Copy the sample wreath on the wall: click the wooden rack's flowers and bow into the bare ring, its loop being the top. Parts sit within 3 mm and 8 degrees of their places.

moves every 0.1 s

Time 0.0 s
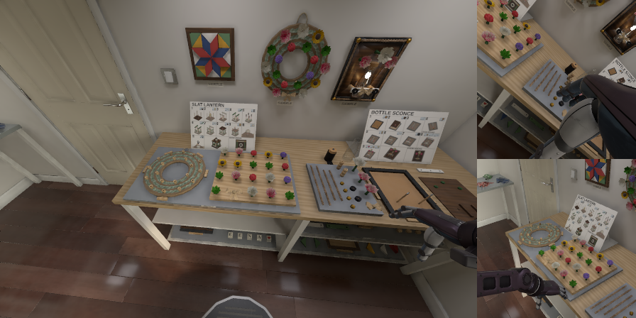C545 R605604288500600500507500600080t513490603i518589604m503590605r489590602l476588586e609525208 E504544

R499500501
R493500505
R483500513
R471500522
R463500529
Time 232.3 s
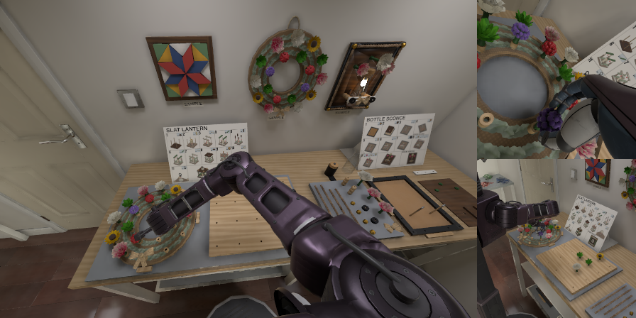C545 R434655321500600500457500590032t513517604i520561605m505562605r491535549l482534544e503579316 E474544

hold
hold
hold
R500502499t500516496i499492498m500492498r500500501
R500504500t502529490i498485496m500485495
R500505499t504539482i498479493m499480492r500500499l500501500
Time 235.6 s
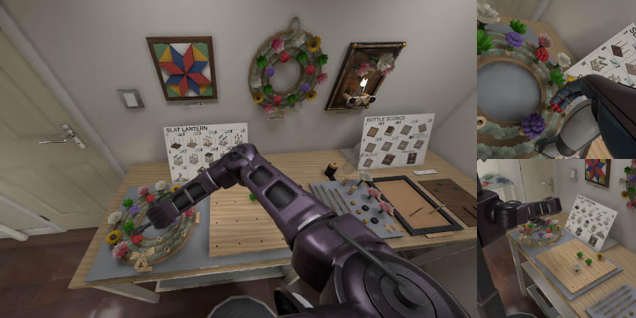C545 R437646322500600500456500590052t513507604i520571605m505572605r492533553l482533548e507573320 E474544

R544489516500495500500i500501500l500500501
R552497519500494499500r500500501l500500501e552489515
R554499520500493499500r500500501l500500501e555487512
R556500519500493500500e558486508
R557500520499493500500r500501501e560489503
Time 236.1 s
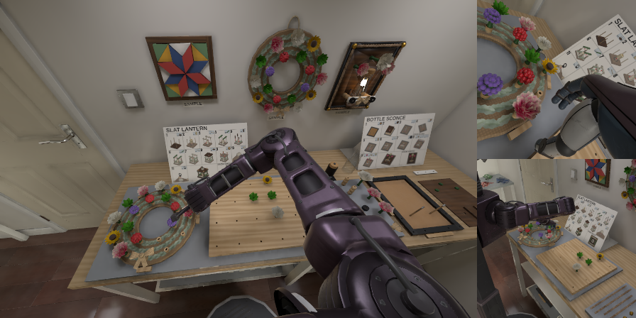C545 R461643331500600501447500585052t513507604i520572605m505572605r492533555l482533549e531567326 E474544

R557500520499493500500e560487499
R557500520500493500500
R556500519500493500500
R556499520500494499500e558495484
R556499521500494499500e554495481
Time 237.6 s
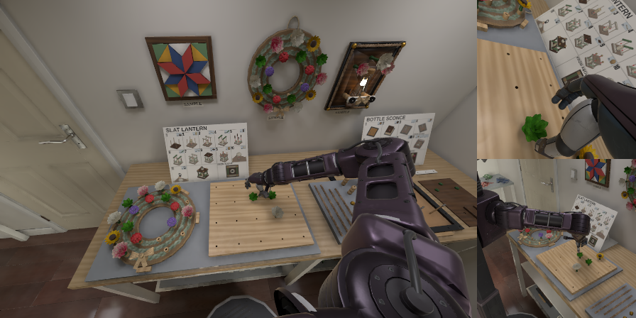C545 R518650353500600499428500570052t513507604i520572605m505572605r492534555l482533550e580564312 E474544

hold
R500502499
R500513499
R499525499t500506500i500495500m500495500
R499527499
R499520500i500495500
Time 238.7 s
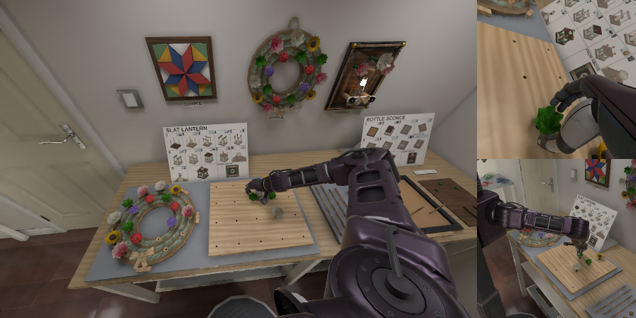C545 R518661353500600500428500570040t513513604i520566606m505566605r492534555l482533550e578571312 E474544

R499499499t500507499i500495499m500496499
Rr500500498l500500498
Rt501507499r500500498
Rm500497500r500500498l500500498
hold
hold
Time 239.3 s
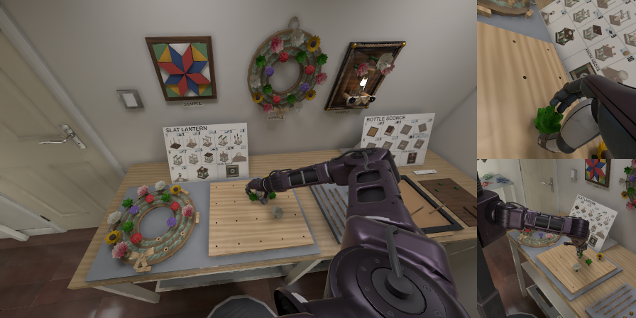C545 R518660353500600500428500570038t513514604i520565605m505565605r492534550l482533546e578571312 E474544

R499487499r500501499l500501499
R499474499
R499461499
R498458498
R493457496
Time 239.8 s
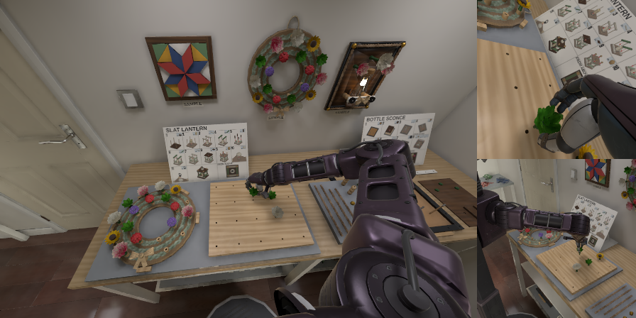C545 R518648353500600500429500570038t513514604i520565605m505565605r492535550l482534545e581564311 E474544

R485460492
R473470486
R463481482
R453492478
R447497475
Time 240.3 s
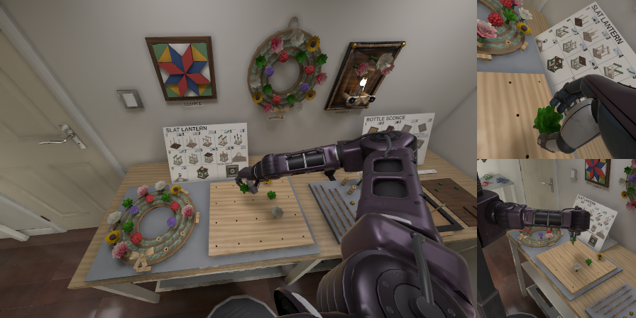C545 R505636347500600500429500570038t513514604i520565605m505565605r492535550l482534545e579560313 E474544

R443500473
R442500472e455510522
R442500472
R442499472
R442500471
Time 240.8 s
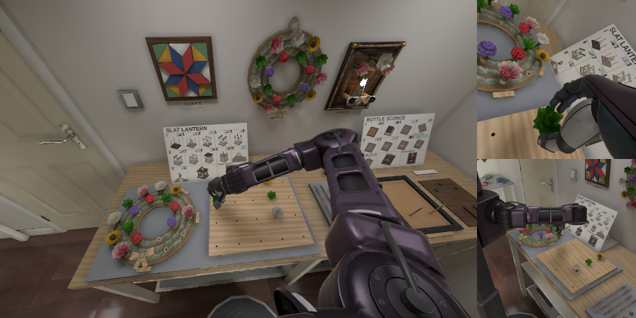C545 R478636334500600500429500570038t513514604i520565605m505565605r492535550l482534545e557566323 E474544

R443499472e443511510
R443500471e440510506
R442499472e439508502
R442499472e440509497
R444499472e442508493
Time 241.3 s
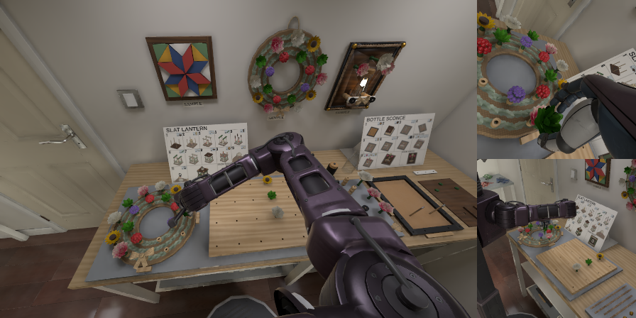C545 R451636321500600500429500570038t513514604i520565605m505565605r492535550l482534545e529571325 E474544

R447499473e445508489
R450501475e449507486
R456504478e456509484
R462509481e462510483
R472518485
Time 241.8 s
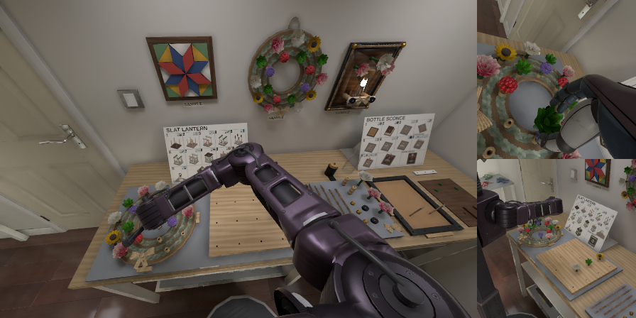C545 R429637310500600500429500570038t513514604i520565605m505565605r492535550l482534545e506575319 E474544

R480525489
R489526494
R495520497
R499511499
hold
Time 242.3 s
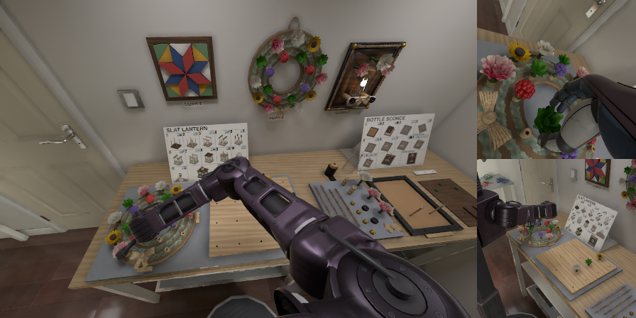C545 R423647307500600500428500570038t513514604i520565605m505565605r492535550l482534545e501582314 E474544

hold
R501500499500501500500
hold
hold
R501508500
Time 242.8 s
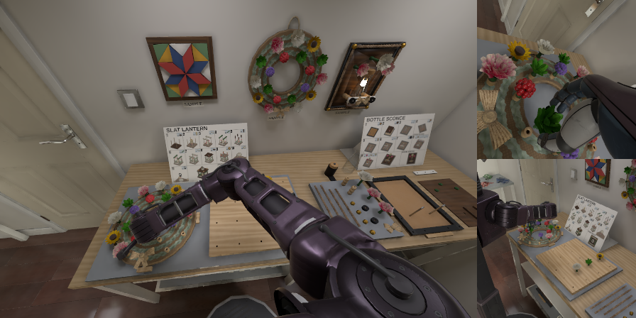C545 R423648307500600500429500570038t513514604i520565605m505565605r492535550l482534545e501582314 E474544

R503515500
R503517500
R502513499e498506497
R500510499
R500509499
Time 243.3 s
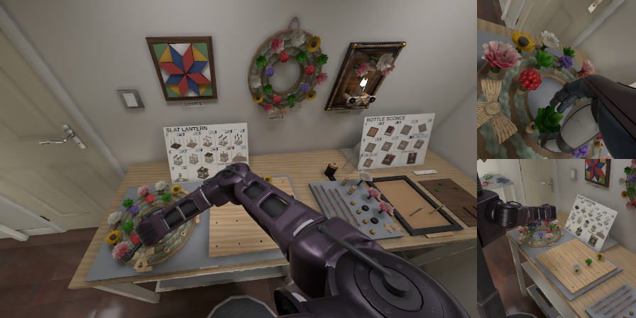C545 R424654308500600500429500571038t513514604i520565605m505565605r492535550l482534545e501585313 E474544

R500506499
Rt502508499i499497500m500496499r500501499
hold
hold
R499501498t501514498i499492499m500494498
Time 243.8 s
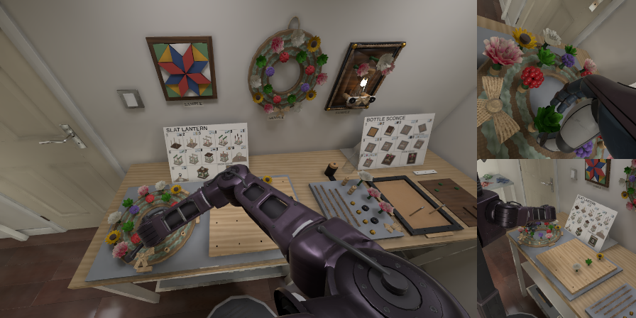C545 R424656308500600500429500570038t514514604i520565605m505564605r492535549l482534545e501586312 E474544

R498503498t501523494i499488498m500489496
R498505499t501527492i499486497m500487496l500501499
R499505499t501528492i499485497m500487496r500500499
R500507499l500501499
R500509499r500501499
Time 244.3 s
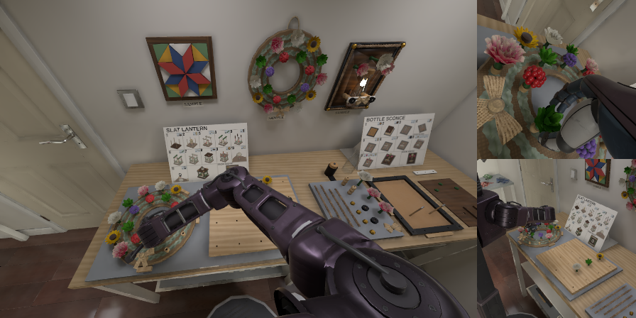C545 R423657308500600500429500570036t513515604i520564605m505564605r492535548l482535544e500587311 E474544

R500512499l500500499
R499513499
R499513499
hold
hold
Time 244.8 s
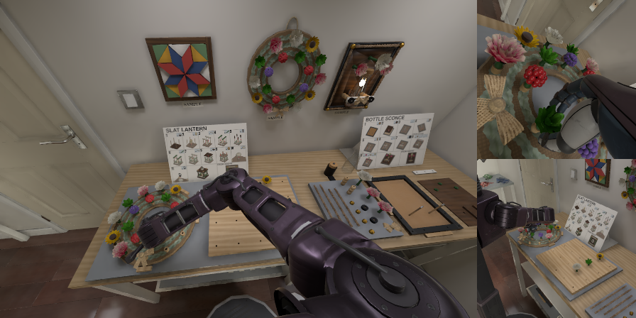C544 R422658308499600500429499571036t512515604i520564605m505563604r492536547l481535543e499588311 E474544

R500503499
R500495499
R500494499
hold
hold
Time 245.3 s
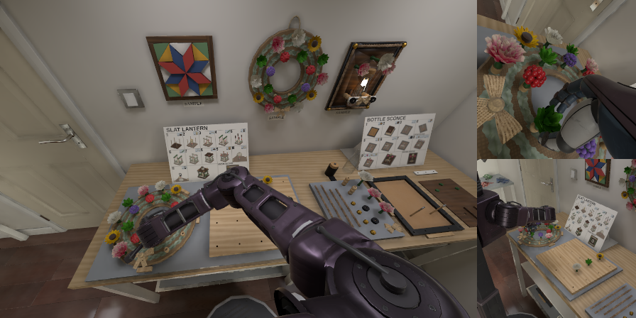C545 R424656307500600500429500571036t513515604i521564605m505564605r492536547l481535543e501587311 E474544

hold
hold
R499500499t502524493i498487497m500488496
R499502499t501511498i499494499m500494499e498498500
R500502499t500499500i500501500m500501500
R500499499t500498500i500503500m500503500
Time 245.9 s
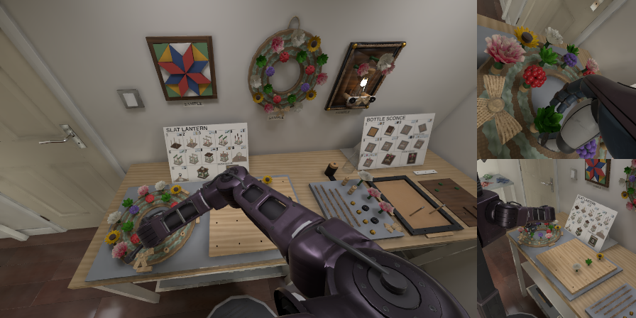C545 R423657308500600500429500570037t513514604i520565605m505564605r492536547l481535543e500587311 E474544

R500495499t500496500i500505500m500505500
R500489500t500492500i500508500m500508500r500500501l500500501
R501481500t500493500i500504500m500505500r500497503l501498504
R504474500t500497500r500499503l500499503
R513471504r500497504l501498503
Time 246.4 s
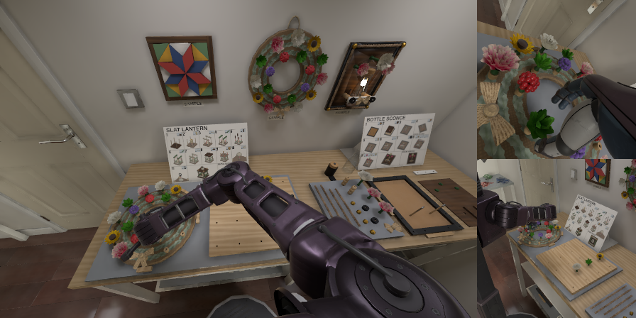C545 R424651308500600500429500570053t513506604i520572605m505572605r492534550l482534546e501583314 E474544

R524473509r500499505l501499503e522480518
R537483515e535484520
R547493518500501500500e543489519
R553499520l500500501e551493517
R556500521500501499500l500500501e555492514
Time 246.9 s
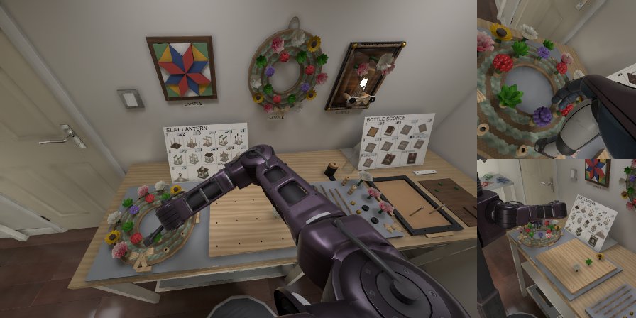C545 R441643315499600500430499571052t513507604i520572605m505572605r492533555l482533549e518577322 E474544

R556500522500501499500e556491510
R557500522l500500501e558490506
R556500522500502500500e559490502
R557500522e558490497
R556500522e557489493
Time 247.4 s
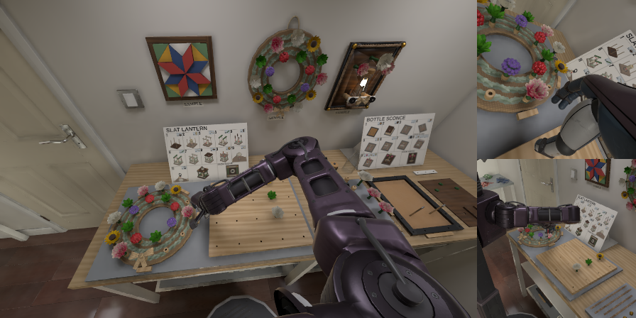C545 R468643326499600500431499573052t513507604i520572605m505572605r492533555l482532550e545573325 E474544

R556500522500501499500e554487490
R555500522
R556500522
R557499522500501500500
R557499522500502500500
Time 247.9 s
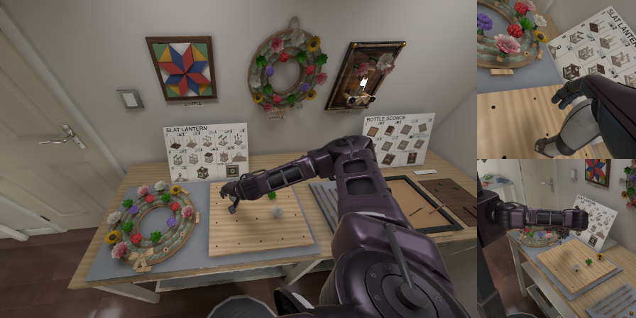C545 R495643337500600500432500573052t513507604i520572605m505572605r492533555l482532550e571567317 E474544

R557500522e540485477
R556500523
R555500522500501500500
R555500522
R551499520500502500500e524494478
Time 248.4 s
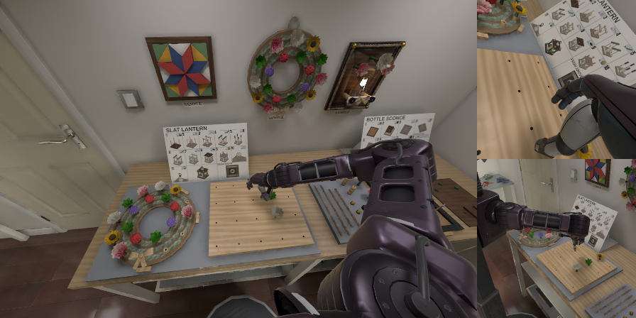C545 R522644348500600500433500575052t513507604i520572605m505572605r492533555l482532550e587561306 E474544

R546500519e518498482
R536507515500501499500e511502488
R528514512e504505495
R517518506
R509516503
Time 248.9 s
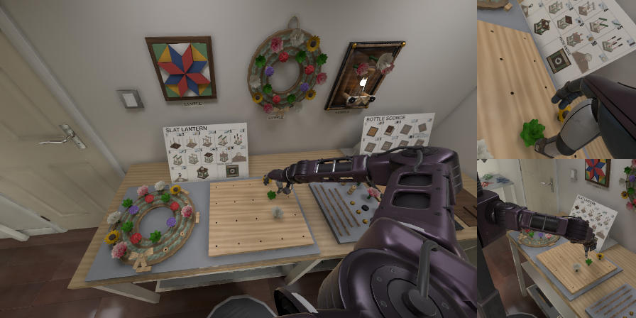C545 R539648355500600500434500575052t513507604i520572605m505572605r492533555l482532550e592562302 E474544

R502510500
hold
R499501499
hold
hold
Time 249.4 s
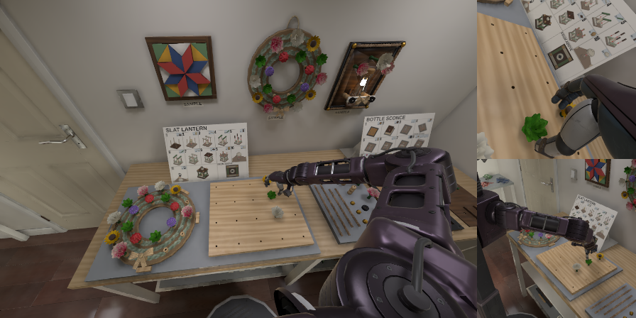C545 R540650355500600500434500575052t513507604i520572605m505572605r492533555l482532550e591563302 E474544

R499513499
R499525499t500505500i500495500m500495500
R499528499
R499520500t500505500i500496500m500495500
R499510500t500504500i499498500m500498500l500500499
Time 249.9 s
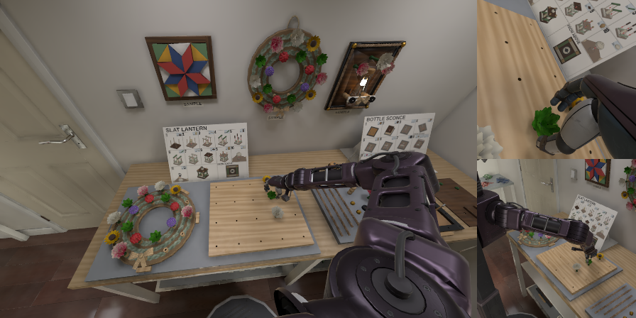C545 R540659355500600500434500575043t513511605i520567605m505567605r492533555l482532550e588568304 E474544

R499504499t500499500m501500500l500501500
Rt500504500i500497500m500498500
Ri500495500m500495500
Rt500501500
Rt500502500i500499500m500499500
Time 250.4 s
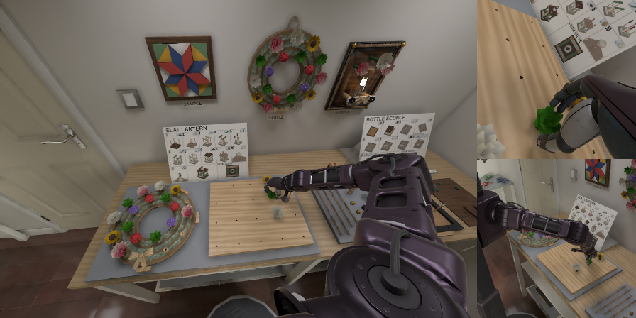C545 R540660355500600500434500575039t513512605i520564605m505564605r492533555l482533550e588569305 E474544

Rt500508499i500498499m500499499r500501499l500500499
Rt501509499r500500497l500500498
Ri500497500m500497499
Ri499496500r500500498l500500498
Rr500500498l501500498
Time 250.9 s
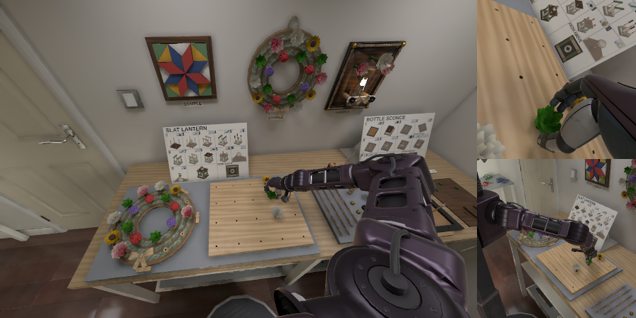C545 R540660355500600500434500575038t513514604i520565605m505565605r492534552l482533548e588569304 E474544

Rt500507499r500500498
Rl500500498
R499493499
R499482499r500501499
R500470499
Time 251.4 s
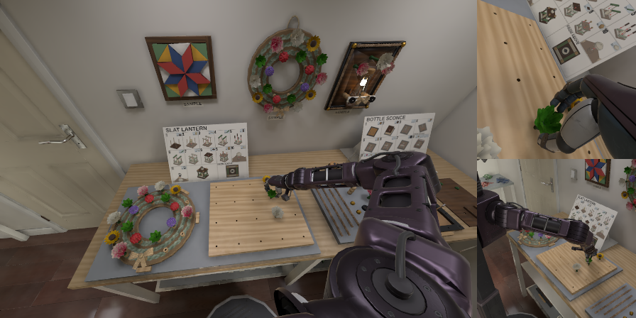C545 R540656355500600500434500576038t513514604i520565605m505565605r492534550l482533545e588567304 E474544

R499461499
R496459498r499501499l500501499
R490459498
R480465497
R468474497
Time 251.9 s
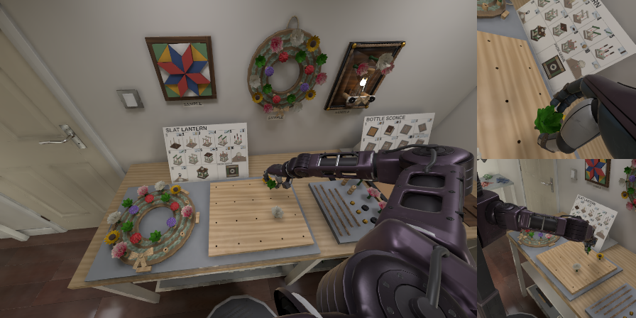C545 R535638355500600500434500576038t513514604i520565605m505565605r491535549l482534544e593559300 E474544

R458485497
R449493497
R443498496
R440500495
R438500495
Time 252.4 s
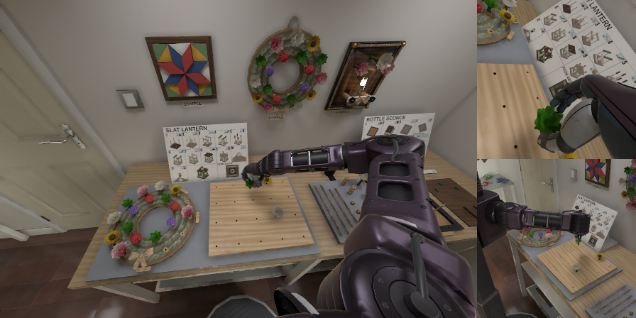C545 R510636353500600500434500575038t513514604i520565605m505565605r491535549l482534544e583561310 E474544

R439499496
R439499496
R440500495
R440500495e450506520
R440499495
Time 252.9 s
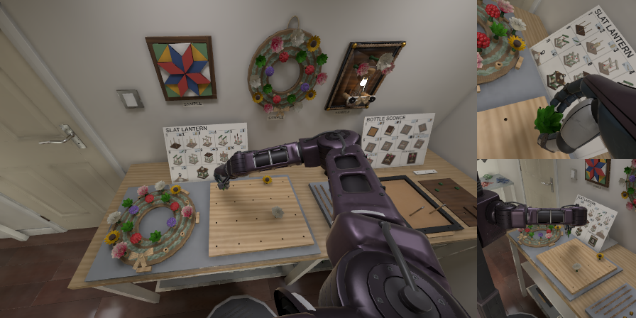C545 R482636351500600500434501576038t513514604i520565605m505565605r491535549l482534544e561566322 E474544

R439499496
R440499495
R442499495
R446499495e451505502
R452502496e455506499
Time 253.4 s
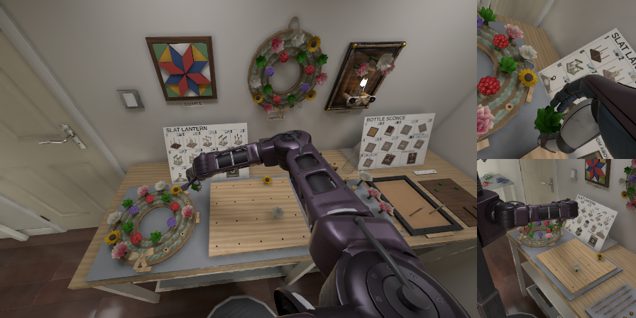C545 R455636350500600499434501575038t513514604i520565605m505565605r491535549l482534544e536569326 E474544

R459507496e459506497
R467515496
R475522497
R485525498
R492522498
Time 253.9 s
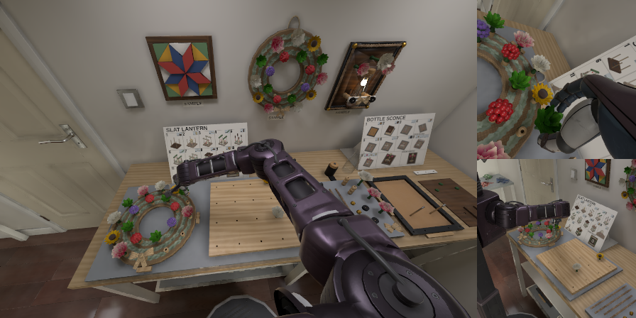C545 R442645349501600499434501575038t513514604i520565605m505565605r491535549l482534544e521574323 E474544

R498515498
R500506499
R500501499
hold
hold
R499507497
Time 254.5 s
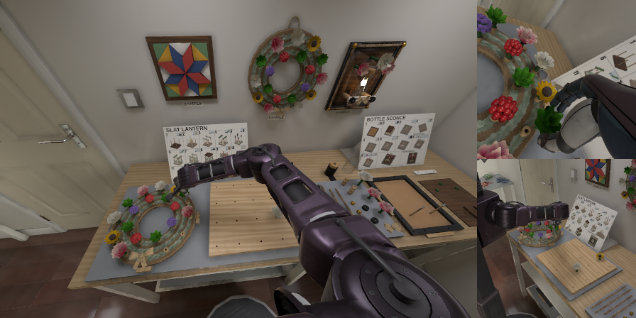C545 R442647349500600500434500575038t513514604i520565605m505565605r491535549l482534544e519577322 E474544

R498515496
R498518496
R499513498
R500510499
R500508499
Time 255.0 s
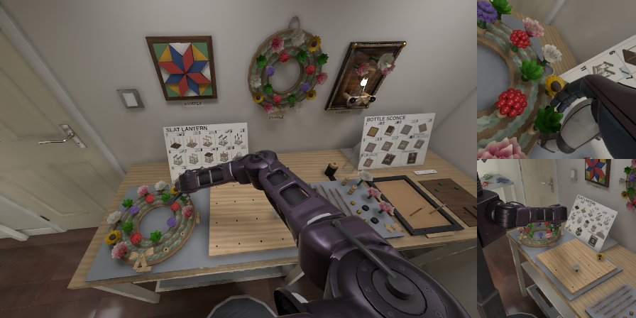C545 R442654348500600500434500575038t513514604i520565605m505565605r491535549l482534544e518581321 E474544

hold
hold
R499500498
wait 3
R500501500t500509499i500494499m500496499
R500503500t501518496i500490498m500491498
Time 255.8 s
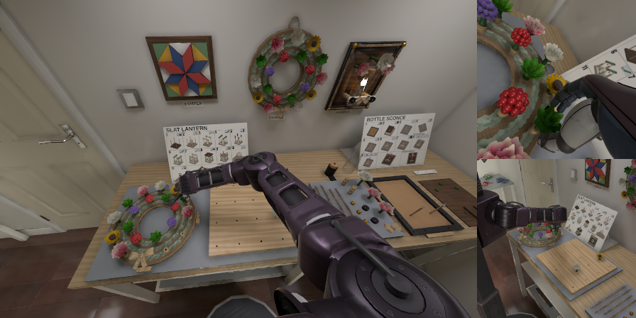C545 R442656349500600500434500575038t513514604i520565605m505565605r491535549l482534544e517582320 E474544

R500505500t502527493i499486497m500487497
R500505500r500501499l500500499
R500506499t502528492i498486497m499487496
R500509499r500501498l500501499
R500512499e496504497
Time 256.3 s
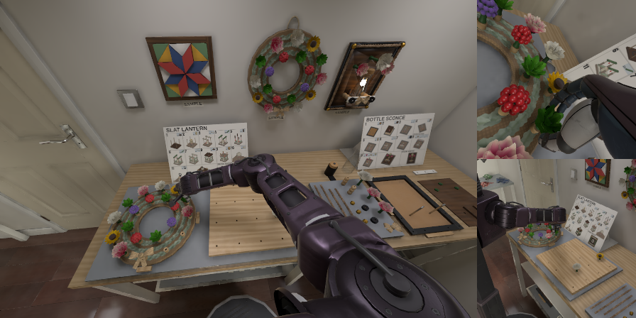C545 R441657349500600500434500575036t512515604i520564605m505563605r491536548l481535543e516584320 E474544

R500513500
R500513500
hold
hold
R500503500
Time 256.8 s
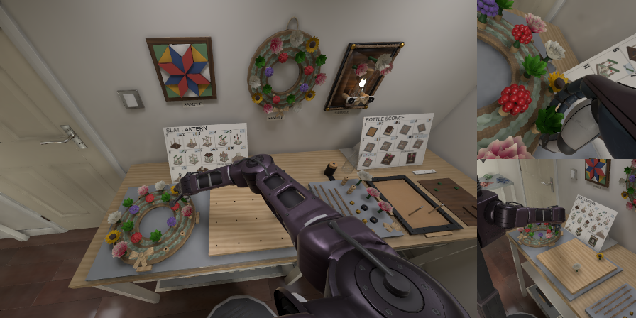C544 R441658350500600500434499575036t511514604i520563605m504563604r491536547l481535543e515584320 E474544

R500495499
R500494500
hold
hold
hold
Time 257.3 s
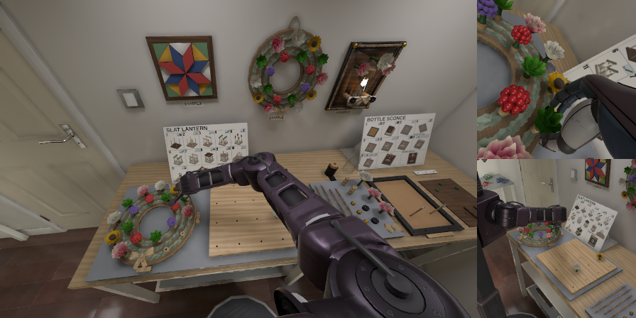C545 R442656349500600500434500575036t511515604i520564605m504563605r491536547l481535543e517582320 E474544

hold
hold
hold
hold
R500500498t501514497i499493499m500493498
R500502498t501500500i500499500m500499500
